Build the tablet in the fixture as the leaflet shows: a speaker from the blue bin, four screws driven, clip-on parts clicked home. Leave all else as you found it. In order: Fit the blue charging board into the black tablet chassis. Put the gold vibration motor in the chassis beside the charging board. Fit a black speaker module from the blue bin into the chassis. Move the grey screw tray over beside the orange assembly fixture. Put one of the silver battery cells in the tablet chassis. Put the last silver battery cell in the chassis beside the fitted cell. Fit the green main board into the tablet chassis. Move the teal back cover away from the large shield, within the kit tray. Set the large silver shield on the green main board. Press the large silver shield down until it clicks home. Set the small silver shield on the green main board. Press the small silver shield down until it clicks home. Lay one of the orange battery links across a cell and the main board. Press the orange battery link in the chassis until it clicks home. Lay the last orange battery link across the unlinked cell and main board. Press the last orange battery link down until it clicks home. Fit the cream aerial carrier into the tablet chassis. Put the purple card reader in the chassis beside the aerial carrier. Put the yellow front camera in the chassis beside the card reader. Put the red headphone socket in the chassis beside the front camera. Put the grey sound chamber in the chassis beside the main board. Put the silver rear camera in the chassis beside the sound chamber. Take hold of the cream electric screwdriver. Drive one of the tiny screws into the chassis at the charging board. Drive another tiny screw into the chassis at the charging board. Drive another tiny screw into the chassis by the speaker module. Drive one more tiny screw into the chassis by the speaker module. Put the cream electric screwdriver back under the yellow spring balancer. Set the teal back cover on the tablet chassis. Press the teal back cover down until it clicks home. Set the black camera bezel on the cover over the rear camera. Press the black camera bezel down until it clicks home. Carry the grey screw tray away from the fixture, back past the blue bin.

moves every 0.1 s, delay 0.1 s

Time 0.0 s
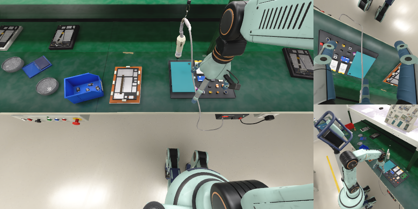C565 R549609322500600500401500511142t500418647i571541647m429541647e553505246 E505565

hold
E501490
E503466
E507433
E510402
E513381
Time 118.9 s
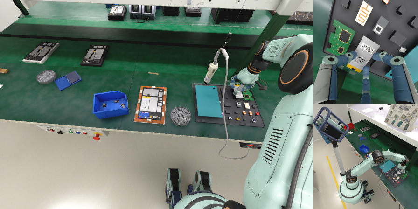C558 R619647367500600500401500511041t500468646i522515645m478514645e582547298 E505558

hold
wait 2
R498490493
R495479484
R488476468
R483479454
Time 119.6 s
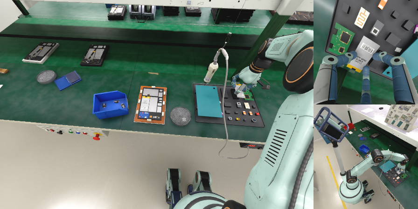C558 R618642364500600500401500511041t500468646i522515645m478514645e580542295 E505558

R480481446
R480483445
R480483445
R480483446
R480483445
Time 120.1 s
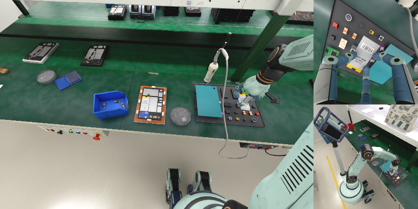C558 R607632336500600501401500511041t500468646i522515645m478514645e570520274 E505558

R480483444
R480483445
R478483446
R470484451499499500500
R462486460
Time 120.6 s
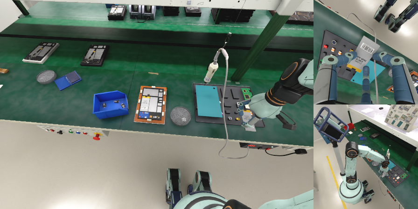C558 R595623307500600501401500511041t500468646i522515645m478514645e556507249 E505558

R451490479
R445495499
R443500514
R444504523
R445509528
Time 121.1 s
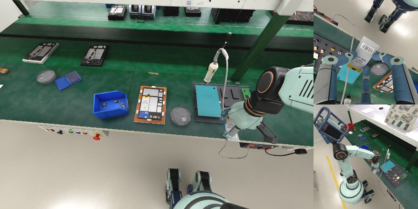C558 R569619299502600501401501510040t500468646i522514645m478514645e551505231 E505558

R446512531
R448515533500500502500
R449516534
R450517534
R450517534
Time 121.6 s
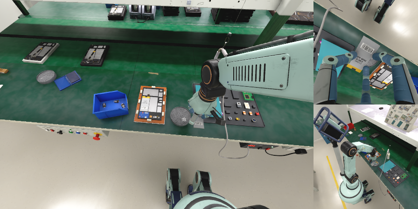C558 R541625316501600500401501510040t500468646i522514645m478514645e552508250 E505558

R451518534
R451518534
R451517534
R450518534
R451519534
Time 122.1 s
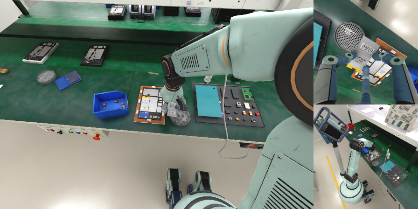C558 R515635335501600500401501510040t500468646i522514645m478514645e542518273 E505558

R453520533
R466522524501499501500
R479524514
R490521507
R497514502
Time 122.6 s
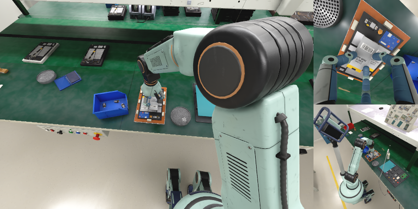C558 R496646349501600500400501509040t500468646i522514645m478514645e529532288 E505558

hold
R500502500
hold
hold
hold
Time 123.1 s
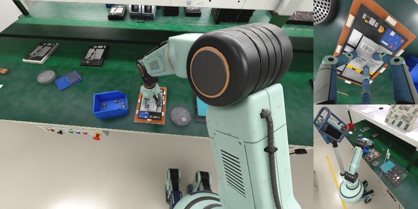C558 R495650350500600500400500509040t500468646i522514645m478514645e528534290 E505558

hold
R499502501500501500500
hold
R500502500
R500502500
R500502500
hold
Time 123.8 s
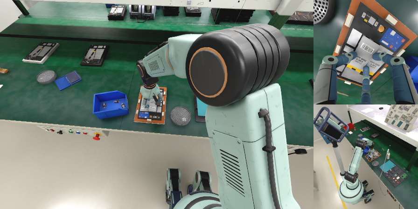C558 R495651350500600500401500510040t500468646i522514645m478514645e528534290 E505558

R500501500
R500502500
R500502500
hold
hold
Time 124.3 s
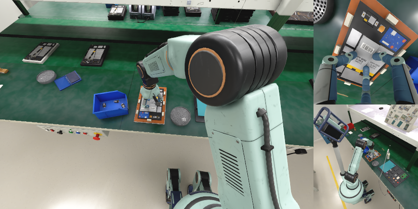C558 R495651350500600501401500510040t500468646i522514645m478514645e528535290 E505558

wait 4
R501500499
hold
hold
Rt500502499i501499500m498499500
Rt500498500i506502501m493502501
Rt500495501i510504502m490504502
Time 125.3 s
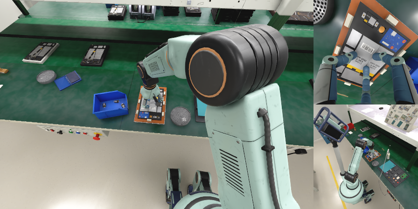C558 R495651350500600500401500510041t500468646i522515645m478514645e528535290 E505558

Rt500494501i510504502m490504502
Rt500494501i508504501m494503501
Rt500497500m498501500
Rt500499500i505502501m499501500
Rt500501500
hold
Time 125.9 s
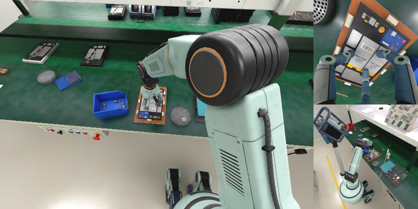C558 R495651350500600500401500510059t500462647i533519647m468519647e528535290 E505558

hold
R500500500
R500498500
R500495500
R500492500i499500500
R500490500i498499499
R500490500
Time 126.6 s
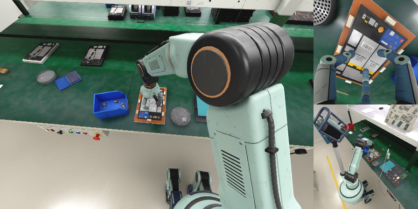C558 R495649350500600500401500510060t500463647i534520647m468519647e528534289 E505558

R500494500
Ri499500500
hold
R500500500
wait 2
R505489497500502500500t500495500i504502500m495503500
R513477492500504500500
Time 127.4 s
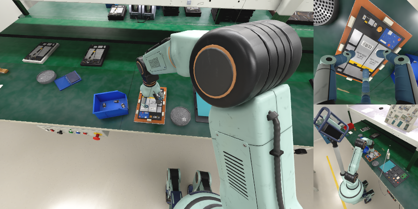C558 R495647350500600500401500510059t500463647i532519646m468519647e529532288 E505558

R528473484500508500500i504502500
R541474477499512500500
R548474473499514500500t500499500
R549475472500514500500
R549476472500514500500
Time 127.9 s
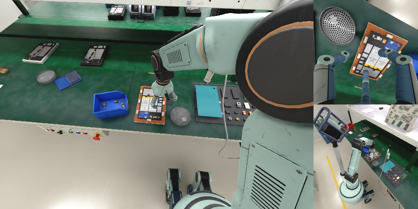C558 R511633340500600500404500527069t500458647i536521646m463521647e540520275 E505558

R550476472499514499500
R550476472499515499500
R549476472499515500500
R549476473499514500500
R549477473499514499500
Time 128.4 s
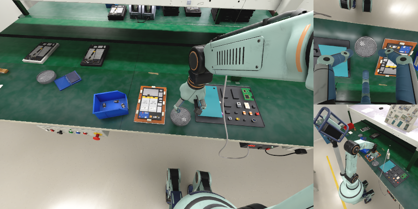C558 R538620324499600501414498552069t500458647i537521646m463521647e552509253 E505558

R551479473499514499500
R552481473499514499500
R554486475499514499500
R556491477499514499500
R558497483499514499500
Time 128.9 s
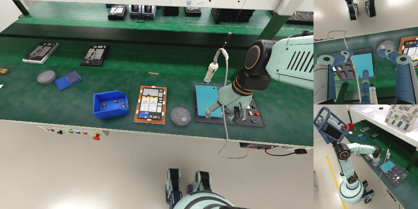C558 R565610309499600501431498572069t500458647i537521646m463521647e552505234 E505558

R559503491499514498500
R557511506499515498500
R553517522499515499500
R545521535499514499500
R539524542500514499500
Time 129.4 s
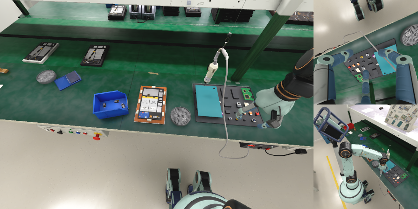C558 R594612308499600500452499588069t500458647i537521646m463521647e554506245 E505558

R535525545500514499500
R534525546500514499500
R534525547501515499500
R534525546501515499500
R534525545501514499500
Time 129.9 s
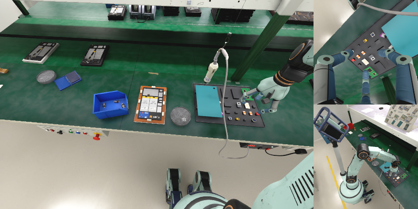C558 R614625331499600499477500597069t500458647i537521646m463521647e571518270 E505558

R534525546501514499500
R535526547501514499500
R533526544501513499500
R526525535501511500500
R516522523501508500500
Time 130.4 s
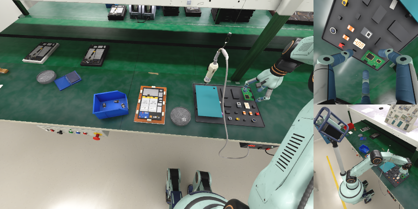C558 R633638354500600499503501600069t500458647i537521646m463521647e587541291 E505558

R509519513501505499500
R503514505
R500508501
hold
hold
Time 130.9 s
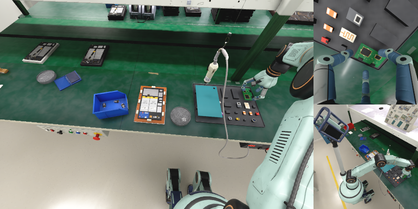C558 R638647361500600499511501599069t500458647i537521646m463521647e591551296 E505558

hold
hold
R500504502t500505500i496498500m504497500
R500509503
R500511502t500502500m503498500
R500510501t500506499i492496499m508496499
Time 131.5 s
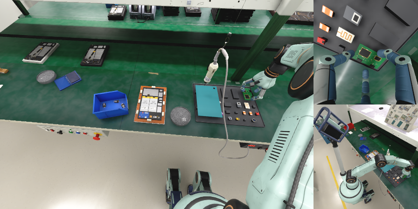C558 R638649361500600500511500599062t500462647i534519647m466519647e592552297 E505558

R500507500501499500500t500503499i498499499m503499499
R500505500t500500501i501500500m500501500
R500504500500500500500t500498501
R500504500i502501501m498501501
hold
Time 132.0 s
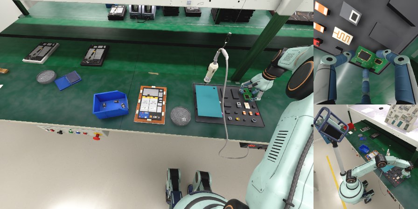C558 R638653362500600500511500599058t500463647i532518646m468519646e592553297 E505558

hold
Rt500501500i497498500m503498500
Rt500505499i495497499m505497499
Rt500507498i492496498m508495498
Ri494497498
Rt500506499i494497499m507496499
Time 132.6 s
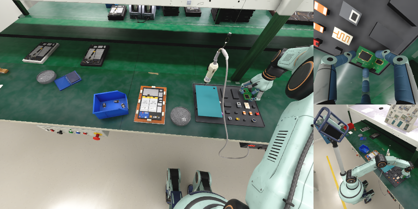C558 R638653362500600500511500599052t500466646i529517646m471517646e592553298 E505558

Rm505498499
Rt500501500i496499499m503499499
Ri496499499m504499499
R500501500t500501500i495498499m505498499
R500500500
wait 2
R500500500
hold
R500499500
R500498500
R500496500m505498498
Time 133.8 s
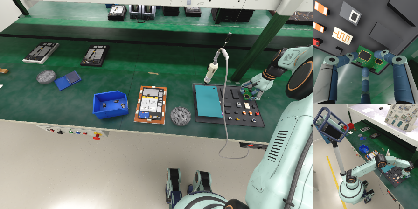C558 R638652362500600500511500599046t500471646i528515646m472515646e592553297 E505558

R500495500
R500493500
R500492500
R500491500
R500490500
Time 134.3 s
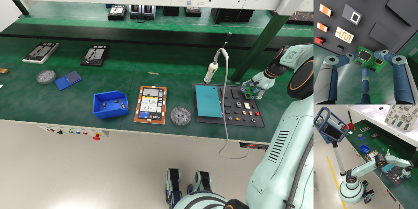C558 R638649362500600500511500599046t500470646i528515646m472515646e592552297 E505558

hold
R500498500
hold
hold
hold
R496489493500502500500
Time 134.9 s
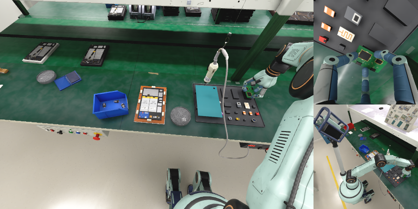C558 R638647362500600500511500599046t500470646i528515646m472515646e591551296 E505558

R490478484500504500500
R480476470500508500500
R472480458499511500500
R468482452499513501500
R467483450499513501500
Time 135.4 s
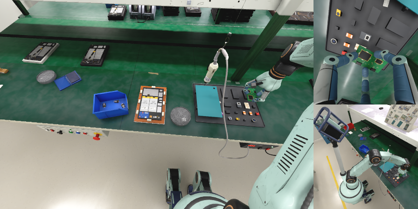C558 R628637347500600500524500597046t500470646i528515646m472515646e584535287 E505558

R466483449499513501500
R466483449498513501500
R466483450498514501500
R466483449498514501500
R467483450498513501500
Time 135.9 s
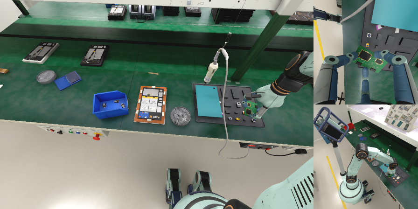C558 R609628320500600500548500588046t500470646i528515646m472514646e569515266 E505558

R465483450499513501500
R460484454499513501500
R455485462498513501500
R448489479498514502500
R442493497499514502500
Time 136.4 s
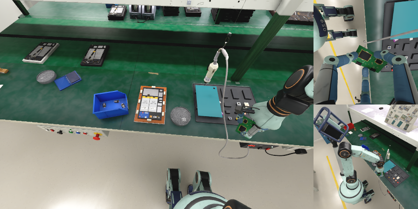C558 R587620297499600499568501574046t500470646i528515646m472514646e552506241 E505558

R441498513499513502500
R442503524499513502500
R446507532499513502500
R448509536500513502500
R450512540500513502500
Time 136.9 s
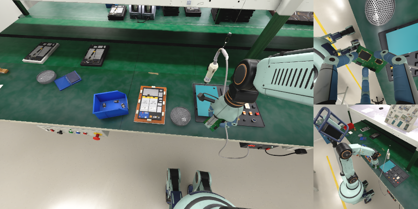C558 R556621307498600498584503555046t500470646i528515646m473514646e553505238 E505558

R453514542500513502500
R454515544500514502500
R454515544501514502500
R454515544501513502500
R454515544501513502500
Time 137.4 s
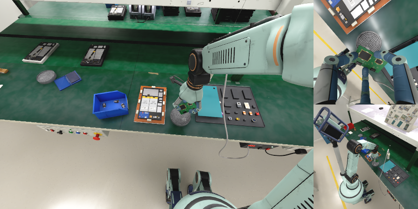C558 R532628330496600498595504532046t500470646i528515646m473514646e550512262 E505558

R455515543501513502500
R454515544501513502500
R454515544500514501500
R455515543501513501500
R454516543501513502500
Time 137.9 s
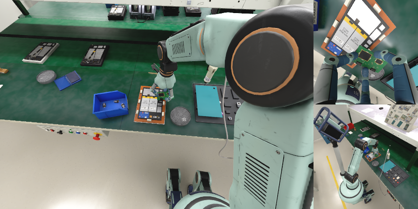C558 R509636354495600499600505507045t500471646i528515646m473514646e539526284 E505558

R457517541501513502500
R467521531501510501500
R478525520501507501500
R489521510501504501500
R496515504
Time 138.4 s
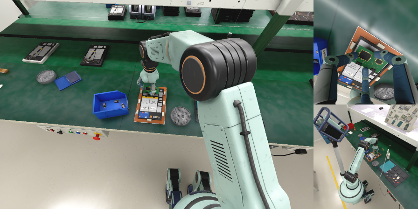C558 R492646370493600500599506489045t500471646i528515646m473514646e528544298 E505558

R499507501
hold
hold
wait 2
R500501501
R499503502
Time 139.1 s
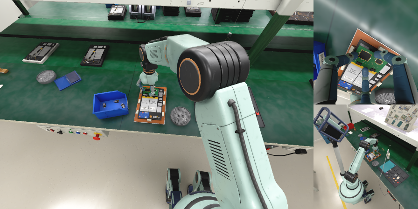C558 R491649371493600501599507489045t500471646i528515646m473514646e527547300 E505558

hold
R500501500
R500501499
R500501500
R500501500
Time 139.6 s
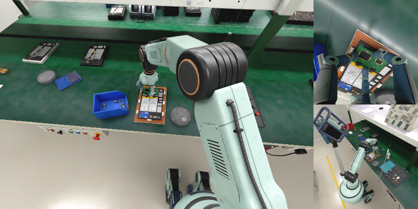C558 R491650371493600501599507489045t500471646i528515646m473514646e526547300 E505558

R500501500
R500502500
hold
R500501500
hold
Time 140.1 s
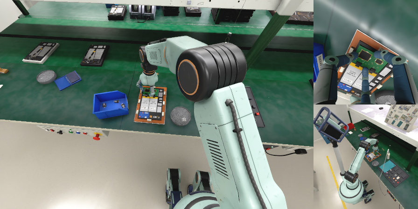C558 R491651371493600501599507489045t500471646i528515646m473514646e526548301 E505558

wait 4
R501500500
hold
hold
Rt500499500i497500499m502500500
Rt500495500i502502500m498503500
Rt500492501i505504501m495504501
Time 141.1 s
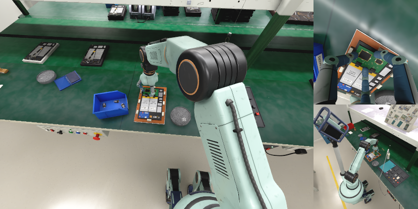C558 R491651371493600501599507489046t500470646i528515646m472515646e526548301 E505558

Rt500493501i506504501m494504501
Ri505504501m495503501
Ri504503500m496503500
Rm497502501
Ri504503501m497502501
Ri504503501
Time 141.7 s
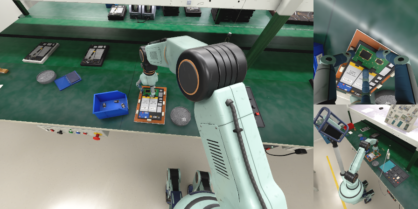C558 R491651371493600501599507489059t500462647i532519646m467519647e526548301 E505558

R500501500i505502501
Ri505502501
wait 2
R500500500i505502501m499501500
R500498500
R500495501i505502501
R500493501m501499500
R500491500i500499500
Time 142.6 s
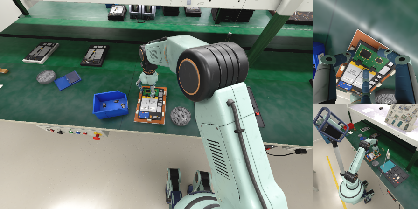C558 R491649371493600501599507489064t500462647i536521647m466520647e527547300 E505558

R500490500i497499500
R500493500i496498499
hold
hold
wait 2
R504501499501482499500
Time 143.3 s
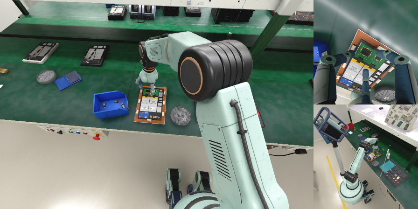C558 R491646371493600501599507489060t500462647i533519646m467519647e527545299 E505558

R507502499503465499500
R509502500503459499500
R509502500503458499500
R509503500503459500500
R508503499503461500500
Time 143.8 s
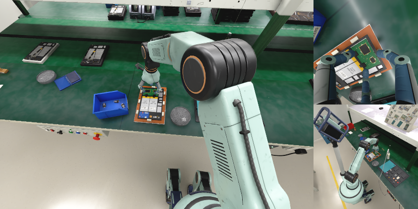C558 R495647371494600501589505545060t500462647i533519646m467519647e528545299 E505558

R506505499502470500500
R504508500501481500500
R502508500500491500500
R501505500500498500500
R500502500
